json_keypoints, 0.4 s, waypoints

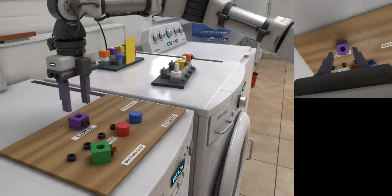R 768 265 75, 0 0 -100, -6 -100 0, 52. Base. Camera 342 712 317, 43 -83 -36, -89 -46 0
{"arm": {"points": [767.5, 265.9, 195.4, 769.9, 301.2, 75.3, 765.5, 229.4, 75.6]}, "base": [0.0, 0.0, 0.000]}

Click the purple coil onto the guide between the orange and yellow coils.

{"arm": {"points": [764.7, 267.4, 153.0, 767.1, 302.7, 32.8, 762.7, 230.9, 33.1]}, "base": [-0.1, 0.0, 0.000]}
